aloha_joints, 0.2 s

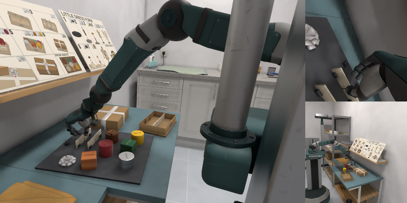R joints -80 68 71 -1 -36, 189 711 60, 38 12 -92, -31 95 -1, 26, tips 15 26 124, 21 67 126, 4 67 125. Torso joints 680. Base. Camera -381 200 439, 90 31 -30, 35 -94 6
[-1.402, 1.179, 1.234, -0.012, -0.622, 0.27, 0.015, 0.026, 0.124, 0.021, 0.067, 0.126, 0.004, 0.067, 0.125, 0.680, 0.000, 0.000, 0.000]

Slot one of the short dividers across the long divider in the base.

[-1.401, 1.224, 1.207, -0.032, -0.622, 0.27, 0.015, 0.026, 0.124, 0.021, 0.068, 0.126, 0.004, 0.067, 0.125, 0.680, 0.000, 0.000, 0.000]
